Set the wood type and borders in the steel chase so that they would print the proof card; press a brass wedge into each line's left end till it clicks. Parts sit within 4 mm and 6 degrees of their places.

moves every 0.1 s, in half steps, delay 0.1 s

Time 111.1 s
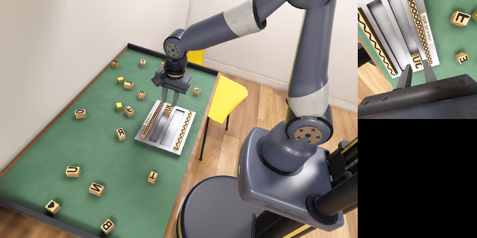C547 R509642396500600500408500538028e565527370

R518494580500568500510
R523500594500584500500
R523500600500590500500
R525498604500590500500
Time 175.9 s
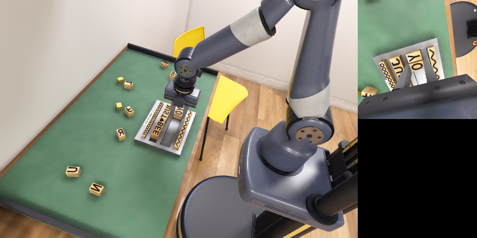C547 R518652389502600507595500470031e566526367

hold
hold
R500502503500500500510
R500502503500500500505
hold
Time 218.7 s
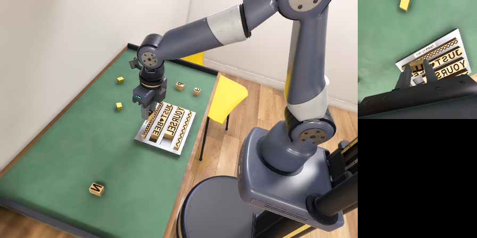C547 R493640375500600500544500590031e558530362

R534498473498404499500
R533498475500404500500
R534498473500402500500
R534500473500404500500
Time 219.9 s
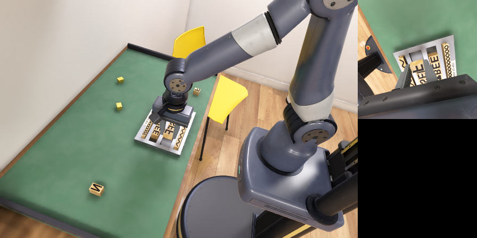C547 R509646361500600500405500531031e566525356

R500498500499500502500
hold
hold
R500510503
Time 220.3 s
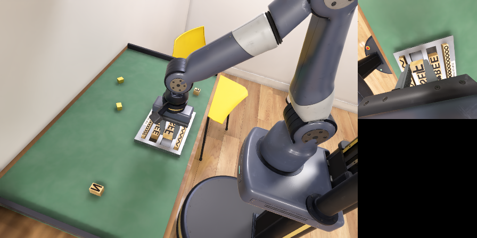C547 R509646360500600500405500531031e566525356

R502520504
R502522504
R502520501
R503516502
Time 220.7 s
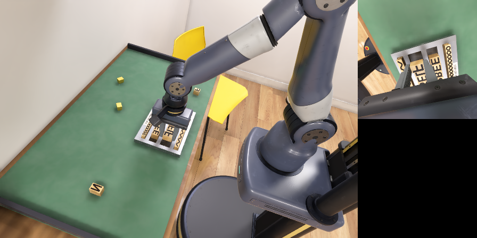C547 R509650361500600500405500531031e564526356

R503512505
hold
hold
hold
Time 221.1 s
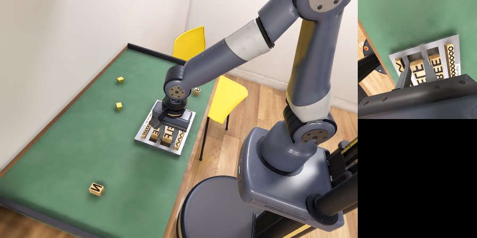C547 R509652361500600499405500531031e562527357

R502500501501500498510
R502500501501500498505
hold
hold
R502490501
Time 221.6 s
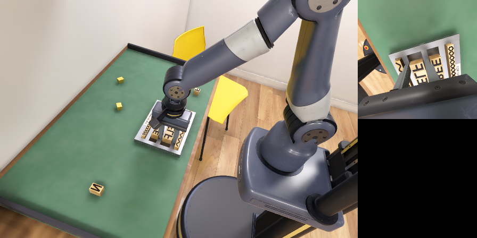C547 R509652361500600500405500531036e561527357

R502474501
R497456508499504502500
R489442517500514500500
R477450535500530500500
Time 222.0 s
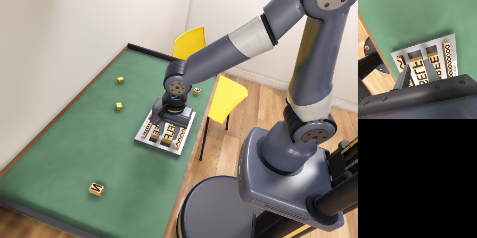C547 R509647362500600500405500532036e565525357

R460474560500552500500
R444494584500570500500
R435500596500582500500
R428500604500590500500
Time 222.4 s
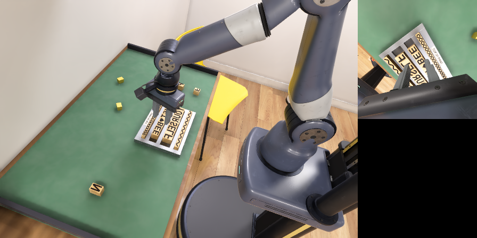C547 R501640374500600500423500563036e563526361

R428500604500590500500
R427500606503592500500
R427500606503592500500
R428506604502590501500
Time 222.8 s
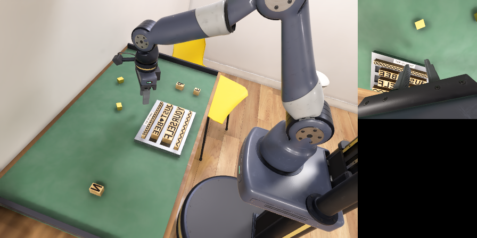C547 R485640397500600500480500598036e551536372

R430516605502590501500
R430524602502590501500
R431528601500588500500
R443528582500572503500
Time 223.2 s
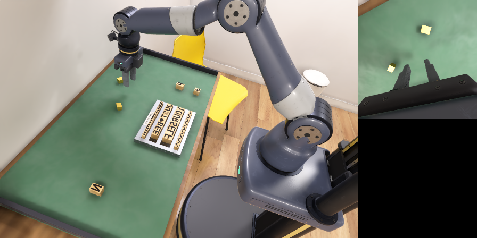C547 R469643419501600500547500588036e539553385

R462526554502548501500
R481516528502526501500
R493506509502510501500
R499498502
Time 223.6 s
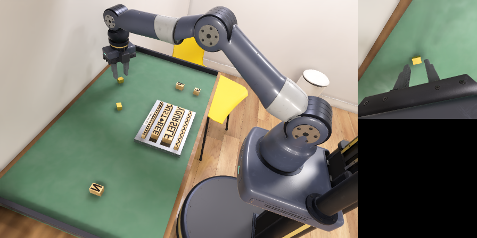C547 R460649433501600500577500563036e532570393

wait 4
R501498498
hold
R501498498
hold
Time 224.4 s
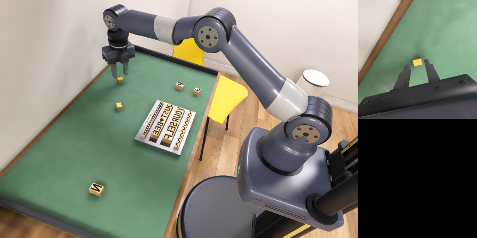C547 R459649433500600500578500563036e532571393

hold
R504514498500504500500
R505526497500508500500
R505526497
R503516500499502502476
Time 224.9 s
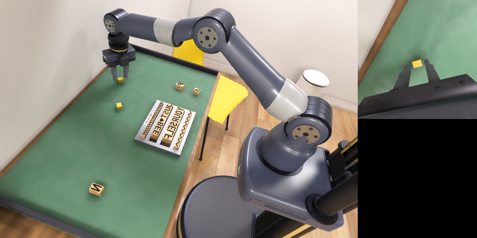C547 R460652432500600500580500560036e531571393

R503508500
R503502500500500500500
hold
hold
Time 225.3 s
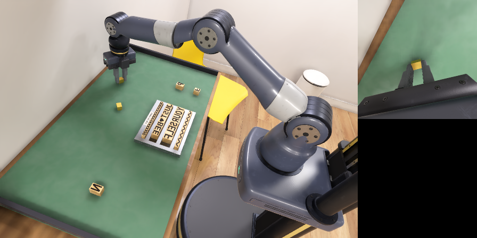C547 R460654432500600500580500560022e531572393

hold
R500494500
R500480500
R504464498
R509446489500504500500
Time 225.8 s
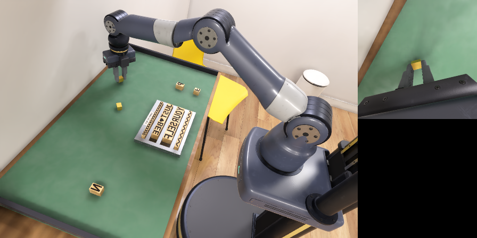C547 R460652432500600500580500560021e531571393

R515440474500510500500
R527444450500518500500
R540456427500526500500
R549474409500534500500
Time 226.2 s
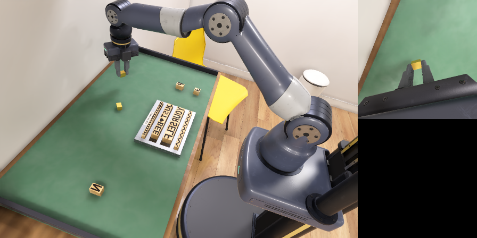C547 R464640425500600500586500551021e536560389

R553490397500538500500
R556498394498540499500
R557498392498540499500
R557498392498540499500
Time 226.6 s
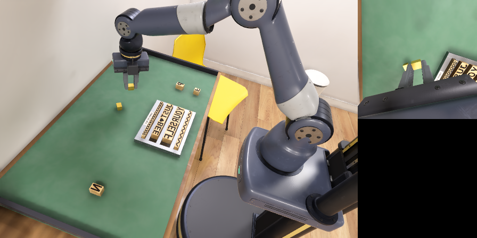C547 R475639402500600500597500525021e545543377

R557498392500540500500
R557504392500540500500
R559510393498540499500
R556520396498540499500
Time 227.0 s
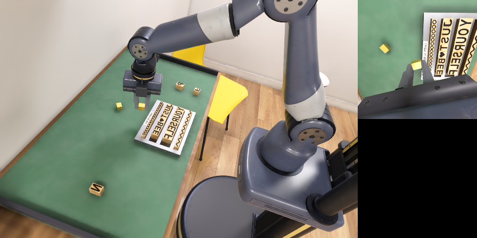C547 R486639382499600501600501499021e554533365

R551524403500538500500
R538524428500528500500
R523518457497518500500
R511510483
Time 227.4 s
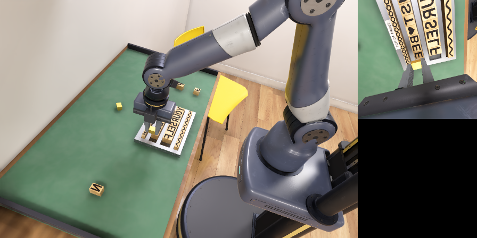C547 R496645361500600501596500471021e559529356

hold
R503500500500500500500
hold
R502498501
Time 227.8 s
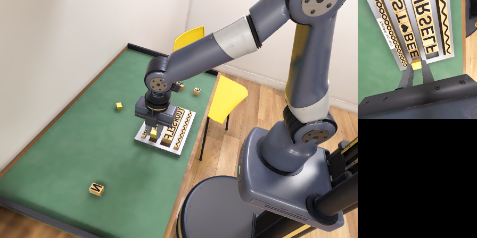C547 R497646359500600500595500469021e559529356

hold
hold
hold
R500498503
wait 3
R503512500
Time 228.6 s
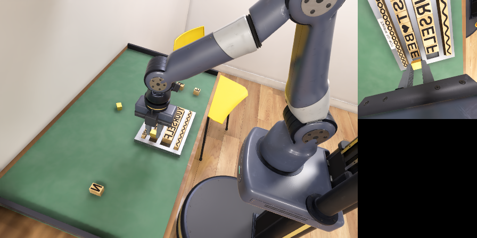C547 R497646359500600500595500469021e558529356

R503522500
R501526498
R502524501
R502520501
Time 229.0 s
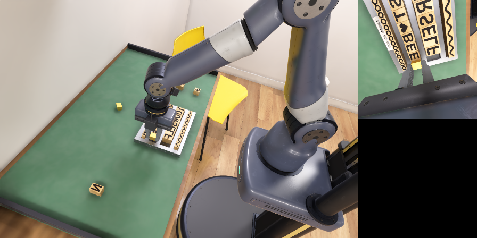C547 R497650359500600500595500469021e556530356

R502516501
R503514500
R503518500
hold
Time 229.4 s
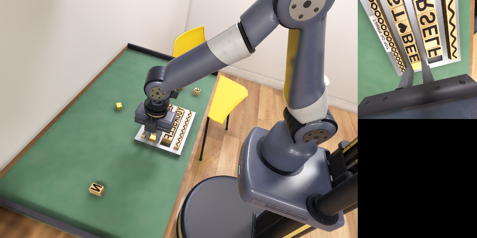C547 R497652359499600500595500469022e554531356

R502516501
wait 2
R502504501
R502494501
R502492501
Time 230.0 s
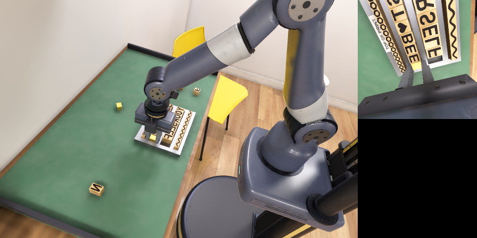C547 R497653359500600500595500469021e554532356

hold
hold
R502492501500500500510
R502492501500500500505
hold
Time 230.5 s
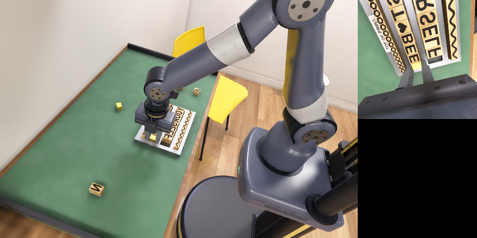C547 R497653359500600500595500469024e554531356

hold
R503490500
R503474500
R498458506500504500500
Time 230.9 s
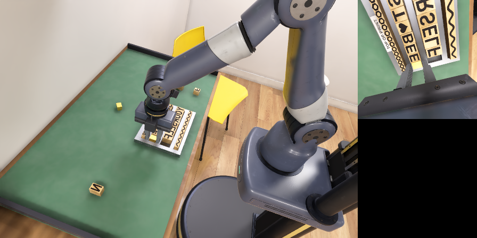C547 R497651359500600500595500469026e555531356

R490452513500510500500
R476460527500520500500
R460480545500532500500
R445496564500544500510
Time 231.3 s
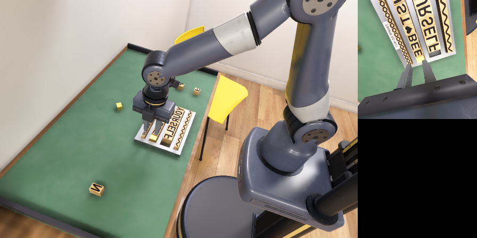C547 R494642362499600500592500462026e559529357

R435500573500554500500
R429502577500558500500
R428506578500558500500
R429514577500556500500
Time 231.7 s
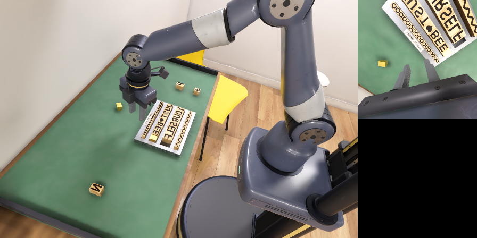C547 R481642377500600500572500430036e549536364

R431524575502556501500
R443528562502546501500
R461526543502532501500
R480516522502516501500
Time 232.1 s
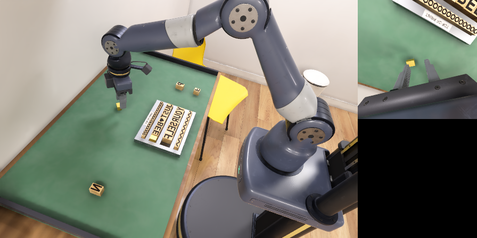C547 R466646393500600500538499408036e538548372

R494506508500506500500
hold
R503498500
hold
